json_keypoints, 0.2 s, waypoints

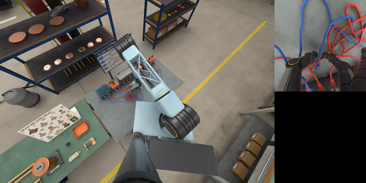R 507 282 47, -7 15 -99, -45 88 16, 14, tips 0 -20 176, 30 124 157, 0 17 178, -30 124 157. Base. Head 5 68. Camera -3 209 1174, 38 4 -92, 10 -100 0
{"arm": {"points": [514.9, 264.9, 165.0, 514.4, 267.4, 43.9, 499.2, 297.3, 49.3], "thumb": [0.0, -20.2, 176.0], "index": [30.3, 124.2, 157.0], "middle": [0.0, 17.1, 178.3], "ring": [-30.3, 124.1, 157.3]}, "base": [0.0, 0.0, 0.000], "head": [0.095, 1.179]}

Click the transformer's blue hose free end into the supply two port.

{"arm": {"points": [515.2, 263.2, 165.3, 512.4, 270.0, 45.0, 501.7, 291.0, 48.8], "thumb": [0.0, -14.5, 176.0], "index": [30.3, 123.9, 157.6], "middle": [0.0, 11.5, 178.3], "ring": [-30.3, 124.3, 157.0]}, "head": [0.093, 1.178]}
